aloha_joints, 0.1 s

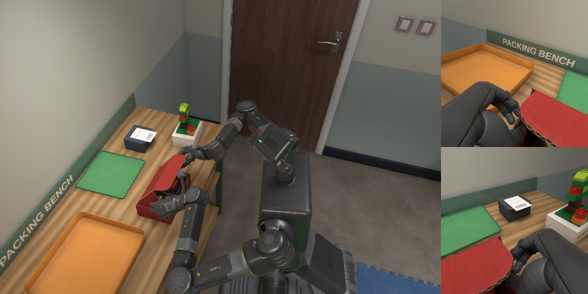R joints 73 63 -76 139 26 -94 141, 493 -236 125, 53 33 -78, 55 -84 1, 7, tips 17 37 123, 24 61 125, 6 56 123, -10 43 56, -22 42 51. L joints 67 19 -72 119 12 -102 131, 530 -12 124, 45 -49 -74, -75 -66 -3, 11, tips 18 -34 124, 23 -63 125, 6 -58 123, -10 -43 56, -22 -42 51. Torso joints 254. Base. Camera 170 804 1311, 9 -70 -70, -99 -15 2
[1.171, 0.338, -1.263, 2.074, 0.211, -1.783, 2.279, 0.12, 0.018, -0.034, 0.124, 0.023, -0.063, 0.125, 0.006, -0.058, 0.123, -0.010, -0.043, 0.056, -0.022, -0.042, 0.051, 1.266, 1.093, -1.318, 2.420, 0.450, -1.633, 2.454, 0.07, 0.017, 0.037, 0.123, 0.024, 0.061, 0.125, 0.006, 0.056, 0.123, -0.010, 0.043, 0.056, -0.022, 0.042, 0.051, 0.254, 0.000, 0.000, 0.000]

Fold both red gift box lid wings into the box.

[1.168, 0.353, -1.255, 2.105, 0.220, -1.796, 2.276, 0.11, 0.017, -0.034, 0.124, 0.023, -0.062, 0.125, 0.006, -0.057, 0.123, -0.010, -0.042, 0.056, -0.021, -0.042, 0.052, 1.263, 1.095, -1.320, 2.416, 0.451, -1.623, 2.448, 0.00, 0.013, 0.041, 0.122, 0.024, 0.060, 0.125, 0.006, 0.056, 0.123, -0.010, 0.043, 0.057, -0.022, 0.042, 0.051, 0.254, 0.000, 0.000, 0.000]
